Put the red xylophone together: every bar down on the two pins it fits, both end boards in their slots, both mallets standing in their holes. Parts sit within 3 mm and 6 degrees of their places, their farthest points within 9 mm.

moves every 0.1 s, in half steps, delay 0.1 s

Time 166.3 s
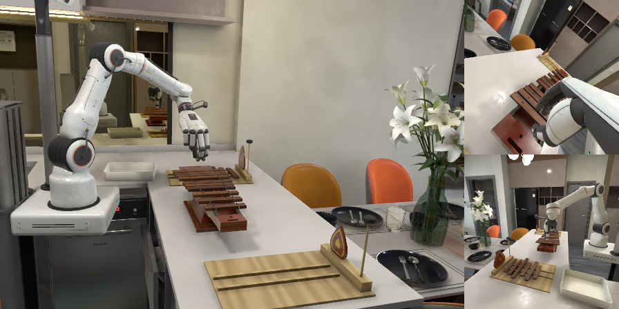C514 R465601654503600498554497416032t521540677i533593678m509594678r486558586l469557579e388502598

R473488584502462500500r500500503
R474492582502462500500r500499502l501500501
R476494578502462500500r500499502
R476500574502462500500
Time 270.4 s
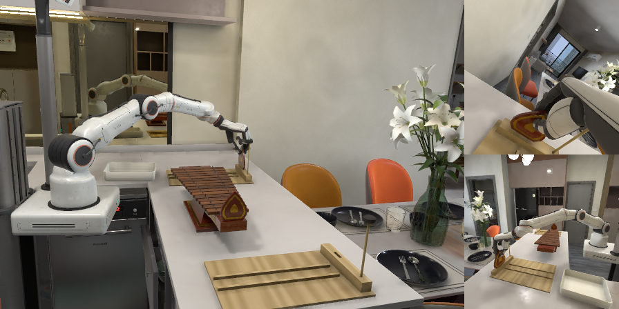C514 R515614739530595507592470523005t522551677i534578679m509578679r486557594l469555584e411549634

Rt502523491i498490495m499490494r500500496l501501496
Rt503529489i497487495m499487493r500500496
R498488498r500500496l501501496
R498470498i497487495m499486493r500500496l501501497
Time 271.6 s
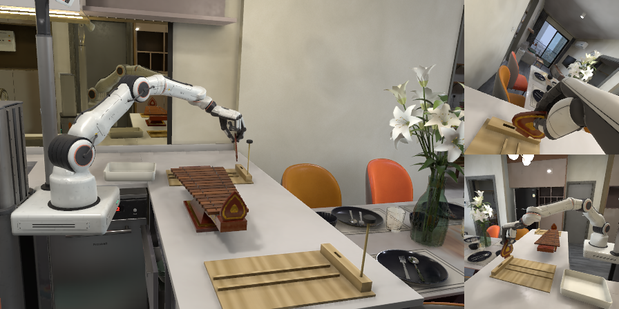C514 R506596727527596506596472506002t522554676i534577678m509576678r486558582l469559574e403528626

R438464415499536510500
R438464417499536508500
R438464417499536508500
R440464415499534508500
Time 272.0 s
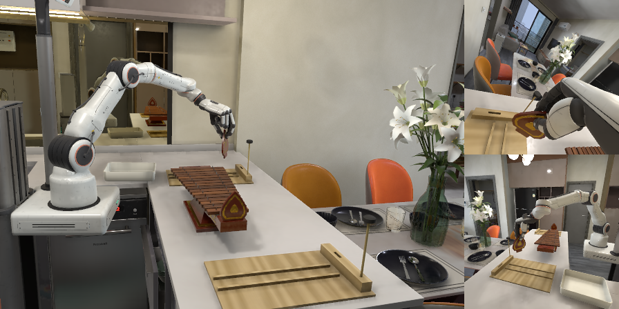C514 R491587707523597502595478477002t522554676i534577678m508576678r486560580l469560572e395516618

R438464415497536508500
R436464415497536508500
R442470422497536508500
R447474426497536508500
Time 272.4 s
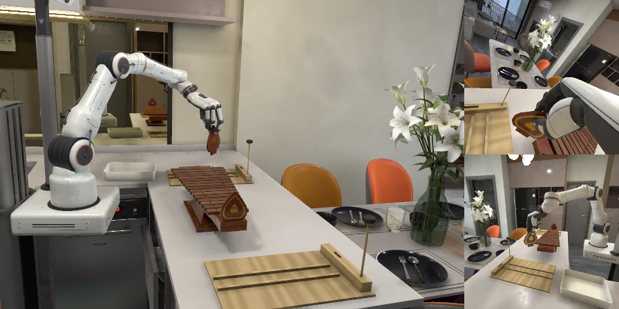C514 R479581692520598499588482457002t522554676i534577678m508576678r486560580l469560572e389508609

R452482435497538508500
R459492446497538506500
R466504456495536506500
R474512463495536506500
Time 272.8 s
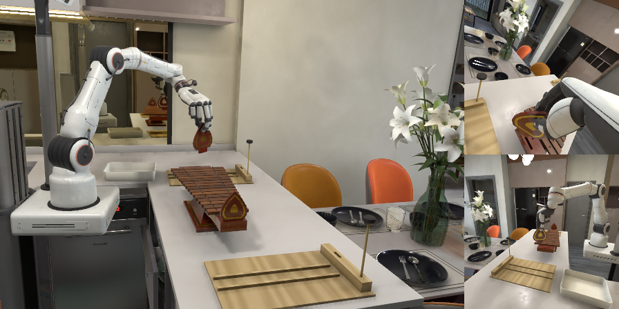C514 R467576676515599494572485432002t522554676i534577678m508576678r486560580l469560572e386505605

R479518470495538506500
R484524476495538506500
R488530483496536504500
R493534487496536504500
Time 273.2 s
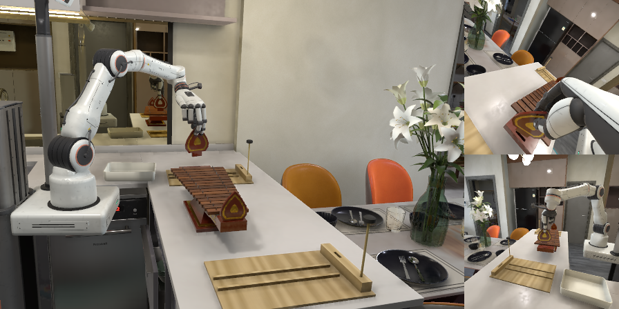C514 R462579669510599489551486415001t522554676i534577678m508576678r486560580l469560572e389508609

R497532492496532502500
R498526496498522502500
R498516498498514502500
Ri496487495m500488494r499501499
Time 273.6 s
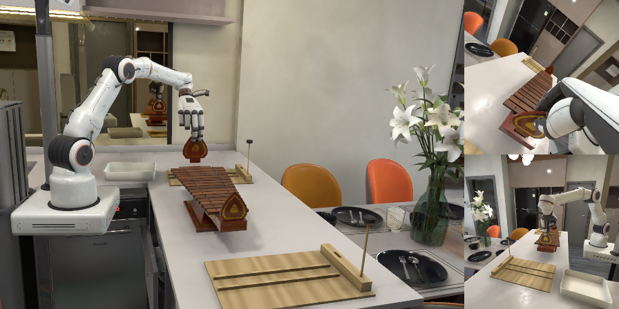C514 R461585668506599486533484407001t522554676i534577678m508576678r486560580l469560572e394514615

hold
hold
hold
R498500496
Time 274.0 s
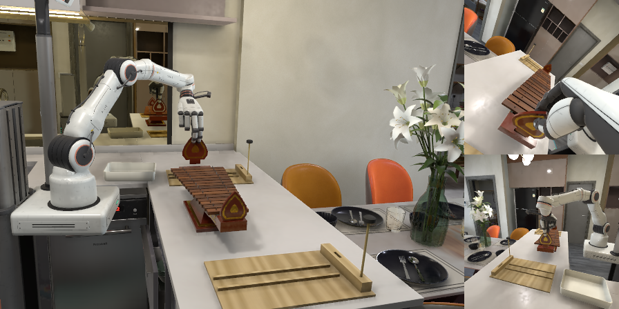C514 R461587668505599484529484406002t522554676i533577678m510576678r485561579l469560572e395515617

hold
hold
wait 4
R500500496500498500500
R502500496500496500500
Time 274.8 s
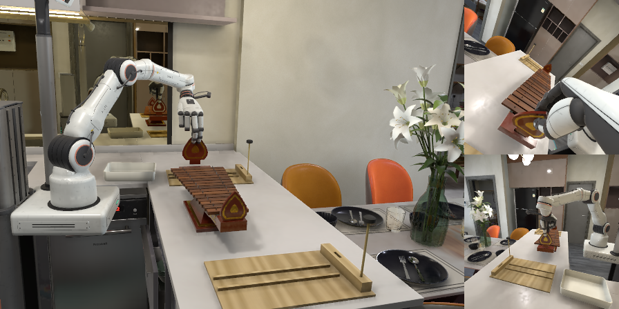C514 R461587667505599484529484406002t522554676i533577678m510576678r485561579l469560572e395515616

R502500496500496500500
R500502496
R498506496
R498508496
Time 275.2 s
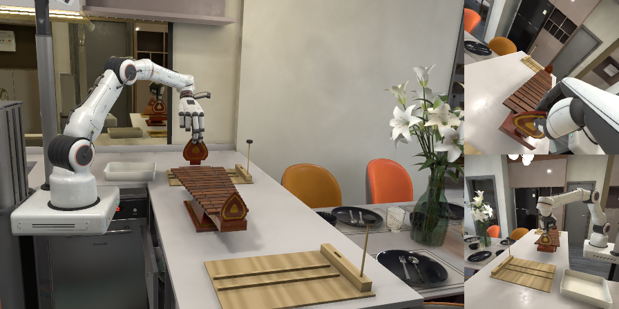C514 R462587667505599484531484406002t522554676i533577678m510576678r485561579l469560572e394515616

R498510498
R498510498
R498510498
R500508498
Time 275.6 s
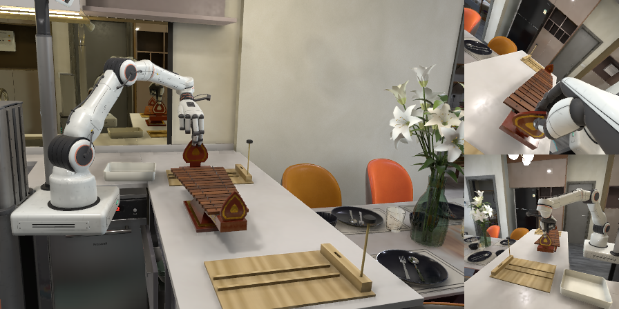C514 R462590667505599484531483406002t522554676i533577678m510576678r485561579l469560572e395515616

R498510498
R498514496
R498516496
R498518498
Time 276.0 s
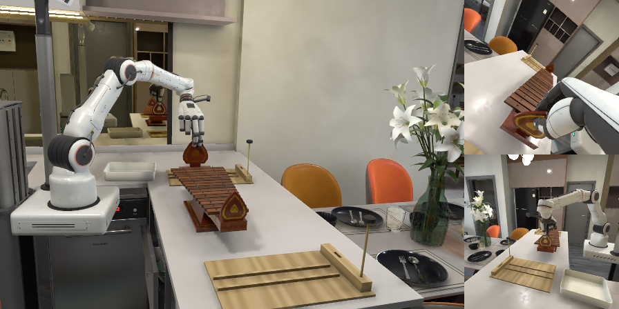C514 R462591667506599485531484406001t522554676i533577678m510576677r485561579l469560572e395515616

R498522498
R498522496
R498522496
R498522496
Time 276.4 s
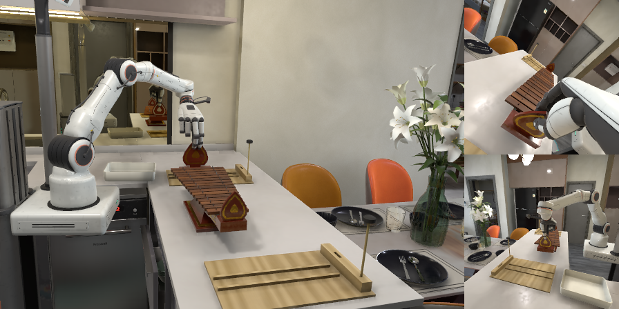C514 R462594667506599485531484406001t522554676i533577678m510576678r485561579l469560572e395515617

R498518498
R498510498
R498502496
R498500496
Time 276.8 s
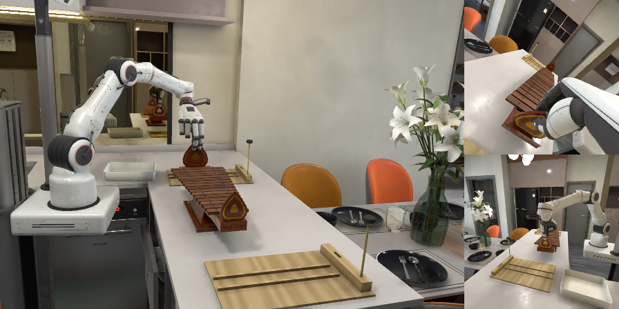C514 R462595667506599485531484406001t522554676i533577678m510576678r485561579l469560572e395516617

hold
hold
hold
R498498498
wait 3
Rt502519494i499491497m499492497
Rt500504499i500498499m500498499
Rt500499500i500501500m500501500
Rt500499500i499501500m500501500
Rt500498500i499502500m500502500
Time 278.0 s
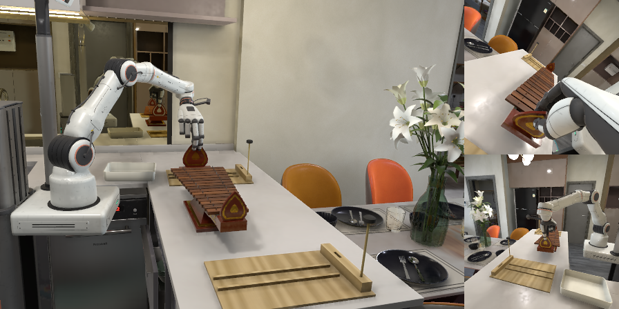C514 R462595667505599484531484406004t522553677i533578678m510578678r485561579l469560572e395516617

Rt500498500i500502500m500502500
Rt500493499i500508499m500509499r501499502l500499502
Rt500489500i501512500m499513500r501495505l500497507
Rt500485500i501515500m499516500r501497509l500498505
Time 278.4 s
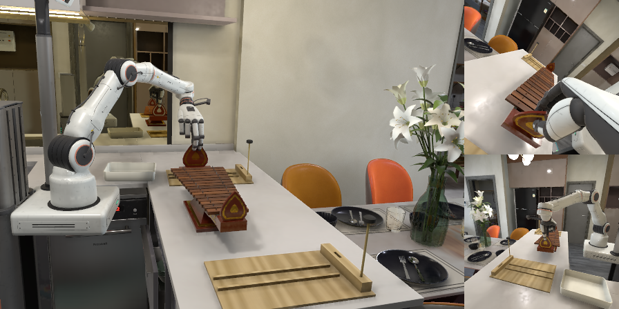C514 R462595667505599484531484406015t522548676i533584678m510584678r486560581l468559573e395516617

Ri501512500m499512500r500499505l501498507
Rr500500503l501499505
Ri500503500r499500503l502498504
Rl501499503
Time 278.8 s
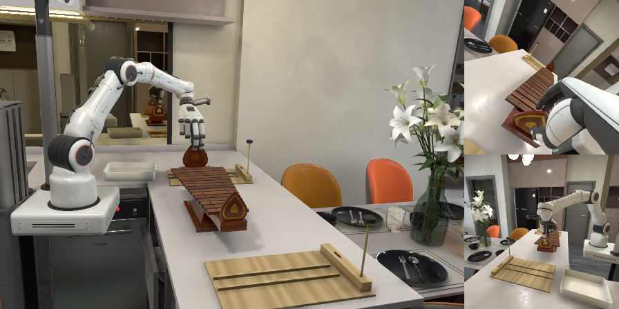C514 R462595667505599484531484406042t522535676i534598678m509598678r486557588l469556582e395516617

Rr500500503
R498494496r500500503
R500478498500498500500r500500503
R500460498502492500500r500500503
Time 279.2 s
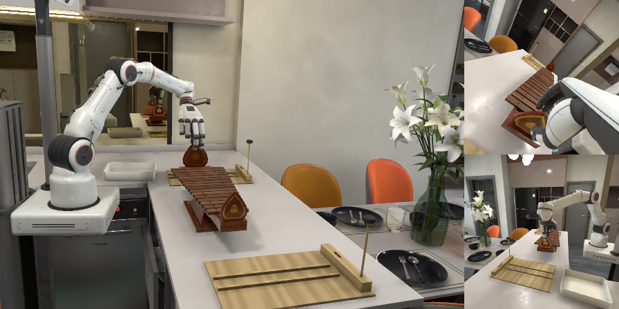C514 R462595667505599484531483406043t521534676i534598678m509599678r486557591l470555584e395515617

R502438500502482502500
R506426501502472504500
R512426505501466506500
R517436508501464506500
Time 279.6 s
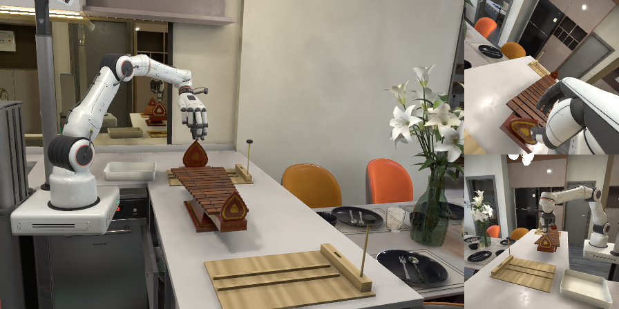C514 R463583668505599486543485411043t521534676i534598678m509599678r486557594l470555584e392511613

R523444514502462504500
R526454517502464504500
R530462519504464504500
R536470522504462502500
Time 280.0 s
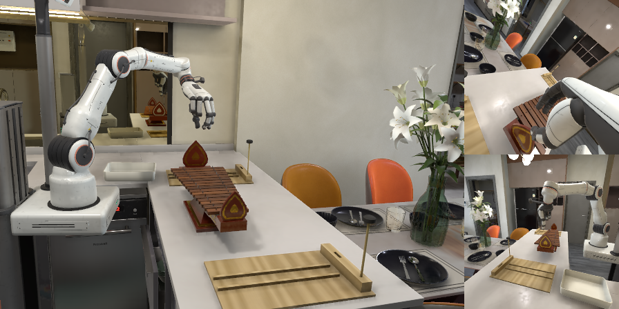C514 R469570672504599488569489428043t521534676i534598678m509599678r486557594l470555584e390508608

R540476524504462502500
R540482526504464502500
R543490529504464502500
R547496529506464501500
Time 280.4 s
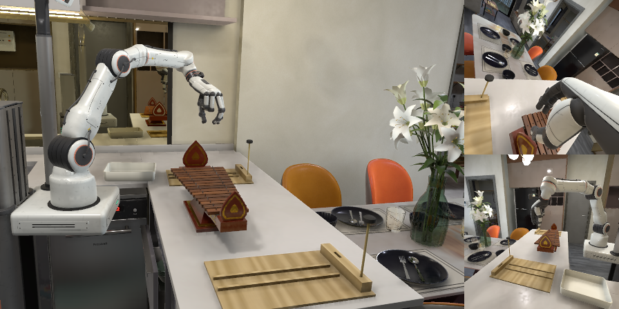C514 R477566678503599490586493450043t521534676i534598678m509599678r486557594l470555584e391507606

R549500531506464501500
R551502533506464501500
R553508536506462501500
R554514538506462501500
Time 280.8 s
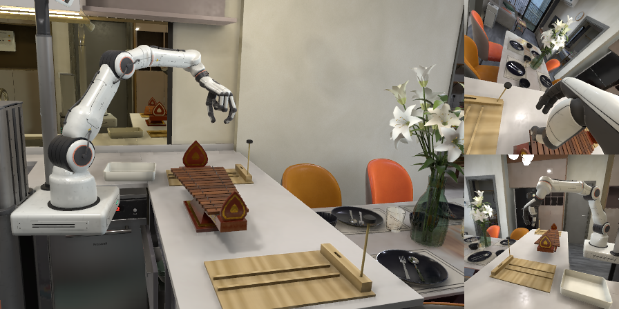C514 R488566685503600493597496476043t521534676i534598678m509599678r486557594l470555584e395508607

R556518538506464501500
R560520538506464501500
R560524540506464501500
R562526541506464501500
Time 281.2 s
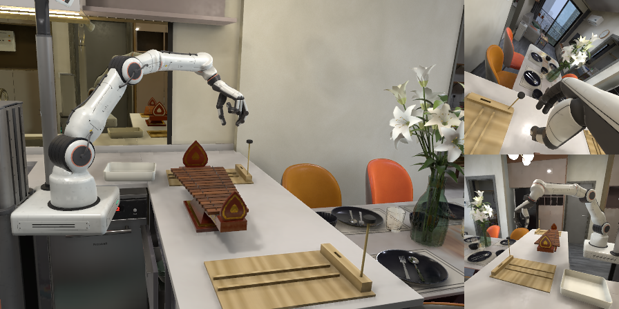C514 R501570694502600495600498504043t521534676i534598678m509599678r486557594l470555584e401513609

R562530543506462499500
R564534543508464499500
R564538541508466499500
R558540538506468499500
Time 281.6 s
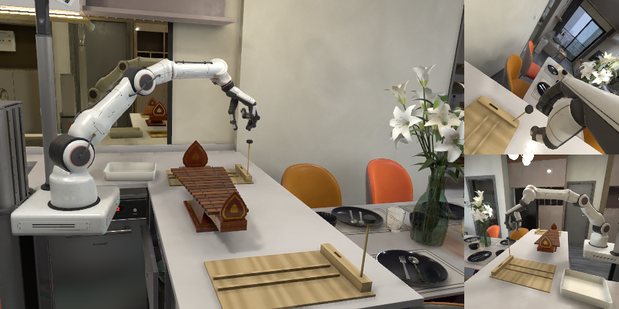C514 R515577704502600498595499531043t522534676i534598678m509599678r486557594l470555584e412523614

R543538529506476501500
R526532517506486501500
R511516507504494498500
hold
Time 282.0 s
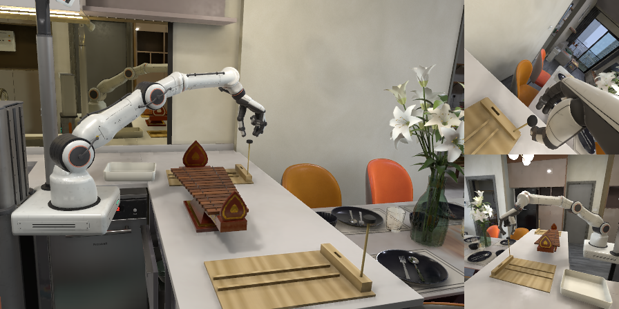C514 R523585709501600499589499546043t521534676i534598678m509599678r486557594l470555584e421536618

hold
hold
hold
hold
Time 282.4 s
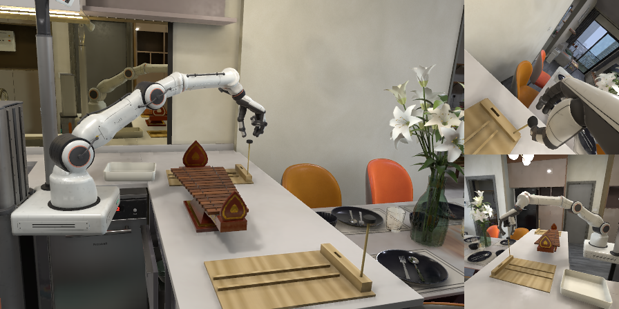C514 R523585710502600500589498546043t521534676i534598678m509599678r486557594l470555584e421535618

hold
R496498496
hold
hold
R498498498
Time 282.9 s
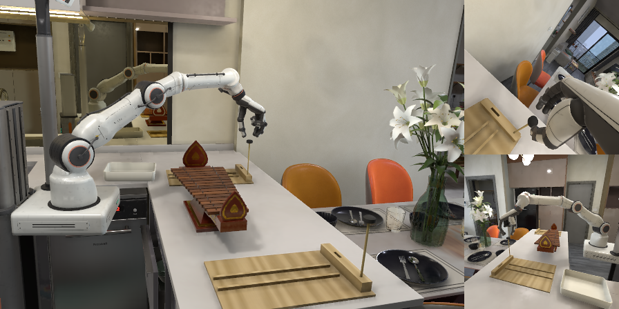C514 R523585709502600500589498546043t522534676i534598678m509599678r486557594l470555584e421535617

hold
hold
hold
hold
hold
R496496498
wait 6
R496504496
R496512496502500498500
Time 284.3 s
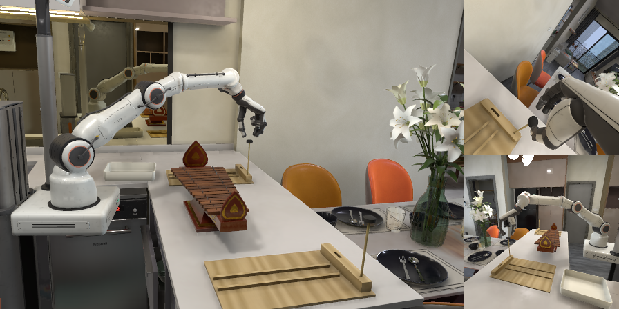C514 R523585710502600500589498546043t522534676i534598678m509599678r486557594l470555584e421535617

R496524496
R496532496
R498530498
R498520498
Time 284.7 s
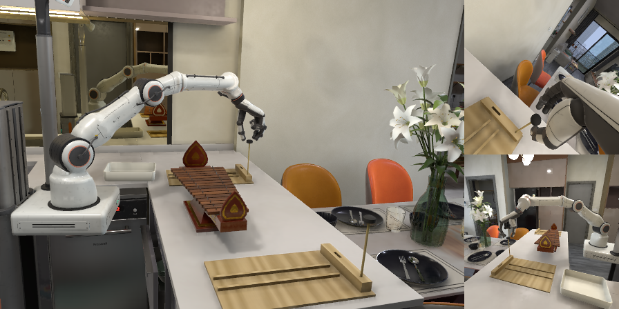C514 R523590709502600501589497545043t522534676i534598678m509599678r486557594l470555584e420532616

R498508498
hold
hold
Rt500502500i500498500m500498500
Rt500508500i500492500m500492500
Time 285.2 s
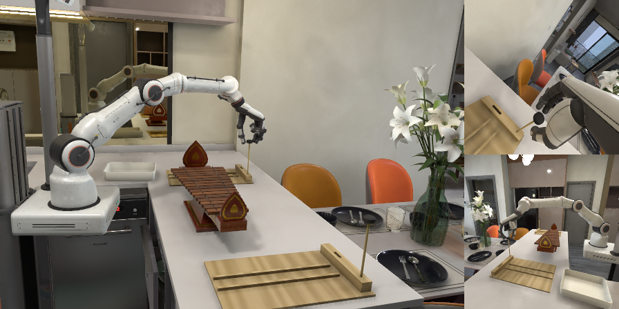C514 R523593709502600501589497546043t521534676i534598678m509599678r486557594l470555584e420532616

Rt500504500i500496500m500496500
Rt500504499r500501498l500500499
Rt499500500i500498500m500498500r500501500l500500501
Rt500503500i500495500m500495500
Rr500500501
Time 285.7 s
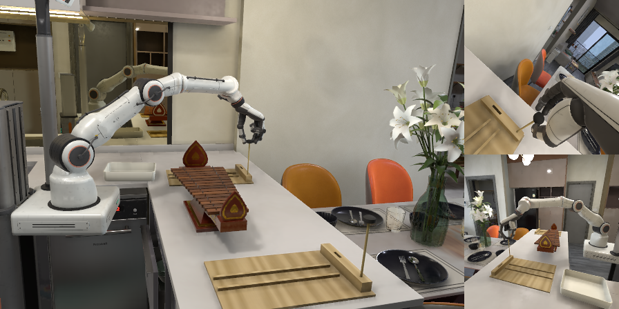C514 R523593709502600501589497546032t522540676i534593678m509594678r486557593l469555584e420532616

Rt500504500i500496500m500496500
Rt500503500
Rt500502500m500499500r500500499l501500499
Rt500503499m500499499r500500496l501500496
R498482496t500505499i499497499m500497499
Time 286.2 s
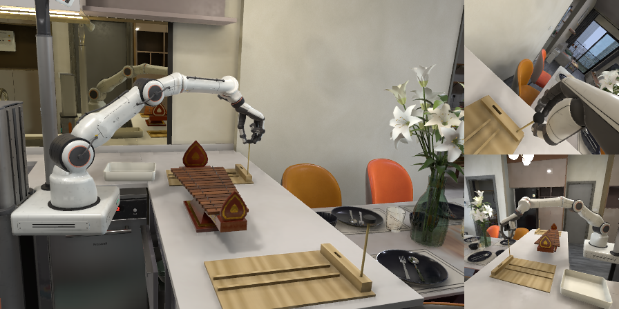C514 R523593709502600501589497546025t521542677i534588678m509589678r486557594l470555585e420532616

R498464496r500500496l501500496
R496448496r500500496l500501497
R494442495r500501496l500501497
R491424493
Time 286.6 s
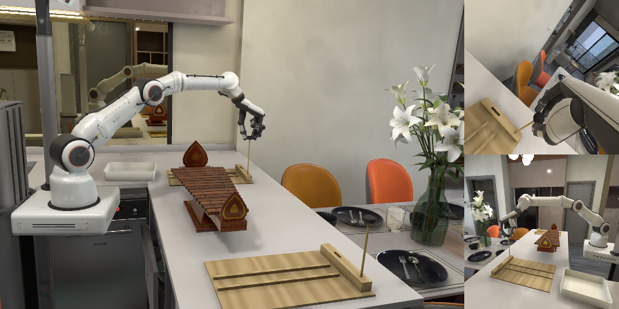C514 R523589709503600501589497545024t521543677i533588678m509588678r486557589l470556580e420532616

R485406488r499501498l500501498
R474396477
R463402468500498500500
R452412459
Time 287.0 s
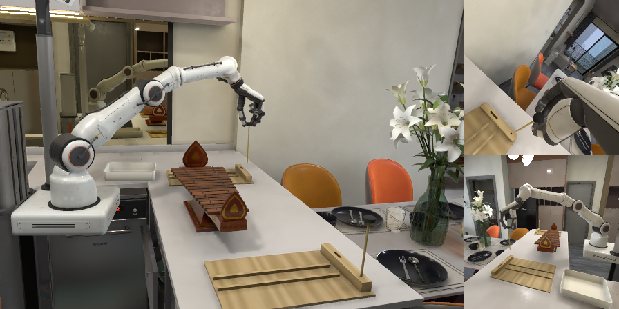C514 R521572708503600502589497545024t521543677i533588678m509588678r486558586l469557577e419532616

R445426452
R437440445
R430448441498498502500
R424456436
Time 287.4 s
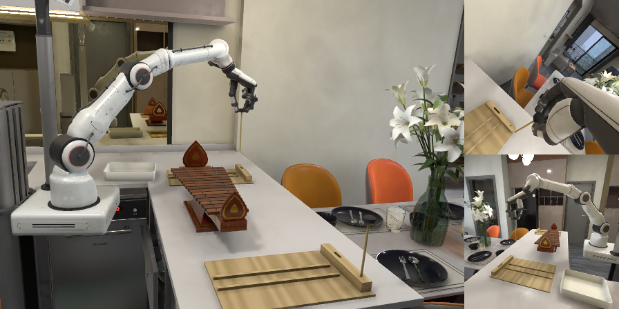C514 R511555700503600502589496546024t521543677i533588678m509588678r486558585l469557577e408515606

R421464432
R417468429
R419468431500498502500
R419468431
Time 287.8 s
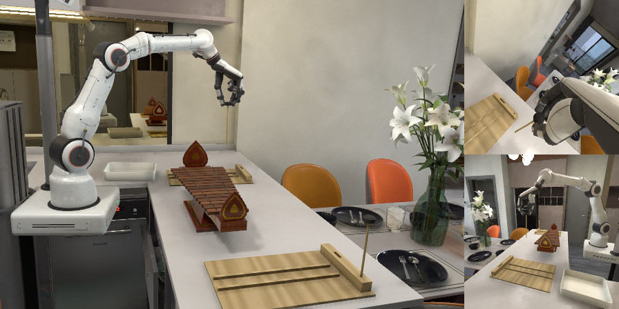C514 R493545684503600502588496547024t521543677i533588678m509588678r486558585l469557577e392500590

R421466432498498502500
R420458434
R424450436498496502500
R435472447
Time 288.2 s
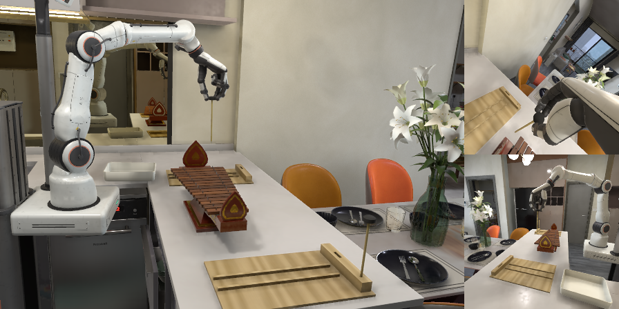C514 R476538670504600503588496548024t521543677i533588678m509588678r486558585l469557577e376494574

R448512460498496504500
R466556476
R483588488
R495604493
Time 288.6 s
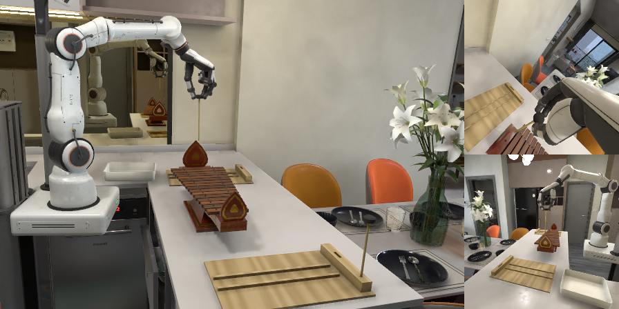C514 R464539662503600502586496550024t521543677i533588678m509588678r486558585l469557577e366493564

R498604496
R498586496
R498560498
R498532496
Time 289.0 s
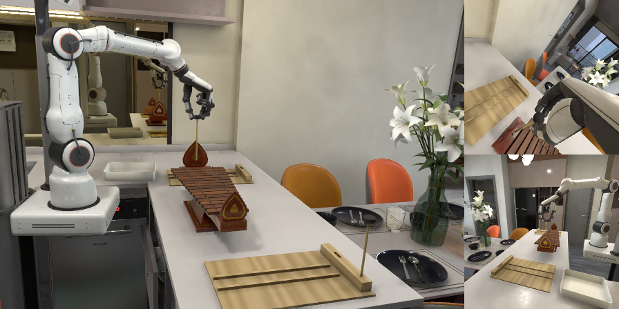C514 R463561661502600502586498550024t521543677i533588678m509588678r486558585l469557577e365493563

hold
hold
R500498498
hold
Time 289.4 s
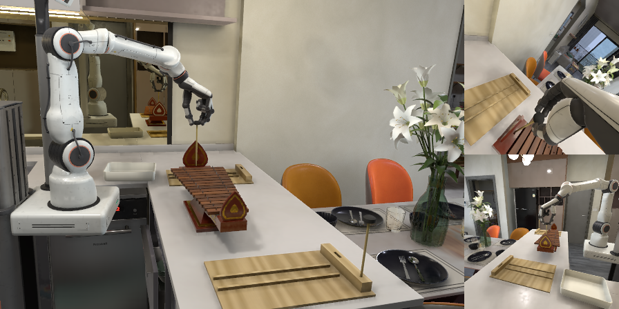C514 R463565661502600502586497550024t521543677i533588678m509588678r486558585l469557577e365493563

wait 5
R500498496
hold
hold
R500500498
hold
hold
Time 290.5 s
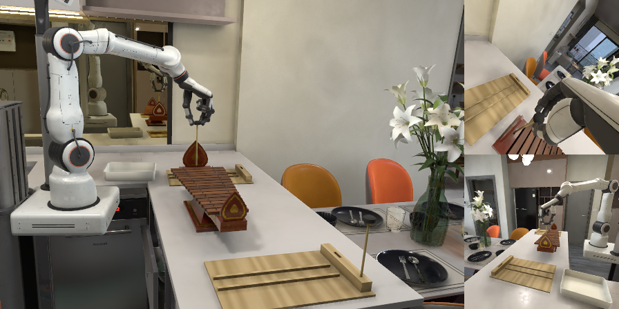C514 R463565661502600502586497550024t521543677i533588678m509588678r486558585l469557577e365493563

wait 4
R499504494
R499510492
R499514492
R498514496
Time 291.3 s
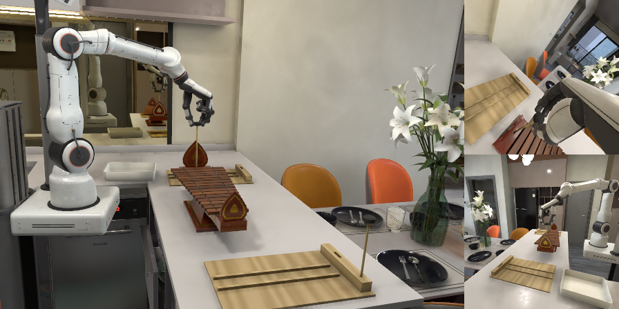C514 R463567661502600502586497550024t521543677i533588678m509588678r486558585l469557577e365493563

R498508498
hold
hold
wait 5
R502510504
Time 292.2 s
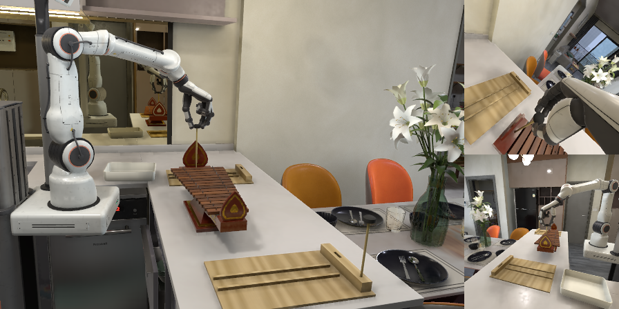C514 R463569660502600502586497550024t521543677i533588678m509588678r486558585l469557577e365493563

R503522510500500498500
R503526508
R502518500
R500512496
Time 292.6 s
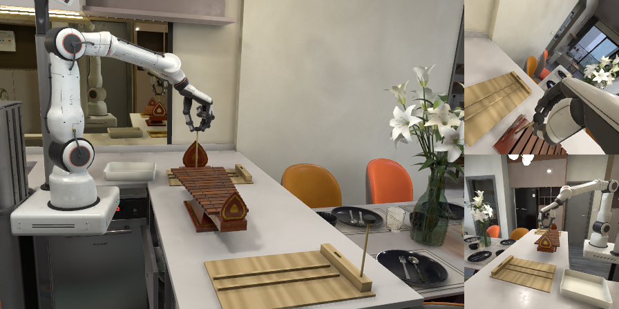C514 R464573662503600501586497550024t521543677i533588678m509588678r486558585l469557577e366493565

R498510496
hold
hold
hold
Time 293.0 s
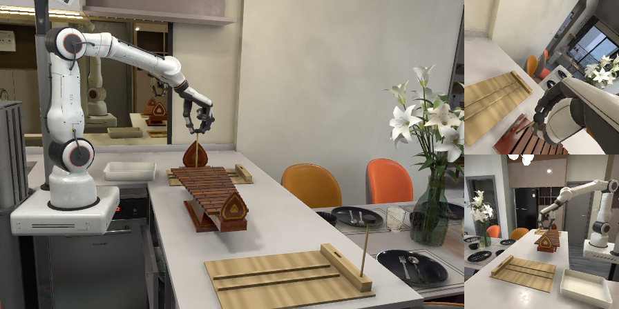C514 R464575662503600502586497550024t521543677i533588678m509588678r486558585l469557577e367493565

hold
hold
R500498496
hold
R500500498
R500504498
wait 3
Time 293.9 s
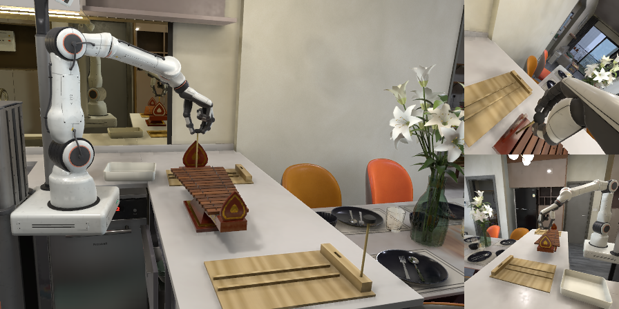C514 R464575662503600502586496550024t521542677i533588678m509588678r486558585l469557577e367493565

Rt500502500i500499500m500499500
Rt500501500i500499500m500499500
Rt500499500i500501500m500501500
Rt500498500i500502500m500502500
Rt500498500i500503500m500503500
Rt500497500i500503500m500503500
Rt500496500i500506500m500506500r500500503l500500502
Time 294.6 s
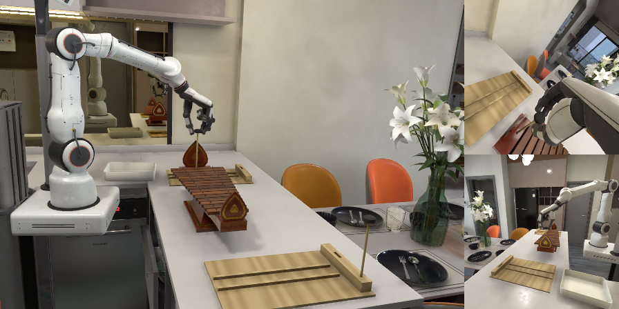C514 R464576662503600502586497550028t521540677i533590678m509590678r486558585l469557577e367493565

Rr500501504
Rr500501505l500500502
Rr500500503l500500502
Rr500500503l500500502
